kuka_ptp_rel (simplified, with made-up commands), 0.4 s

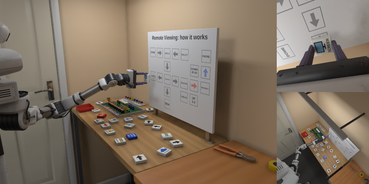R joints -40 75 62 92 147 38 57, 996 -77 268, 94 -34 -5, -3 7 -100, 49. Torso joints 576. Base. Camera -70 -1053 523, 70 68 -23, 69 -72 -3

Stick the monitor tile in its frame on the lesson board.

PTP_REL {A1 3.11, A2 -1.97, A3 -2.78, A4 -2.26, A5 6.62, A6 0.25, A7 -4.19}
GRIP(40.7)
